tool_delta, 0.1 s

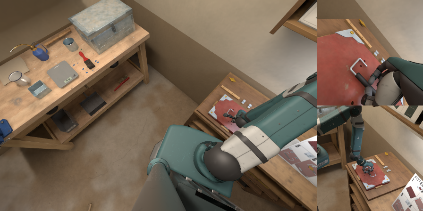R 524 853 232, 6 99 -9, 71 2 71, 1, tips 17 34 107, 19 56 108, 6 45 66. Camera 907, 0 93 36, 100 0 0

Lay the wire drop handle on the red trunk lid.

R500500504500500500499t500503499i500497498m500500501
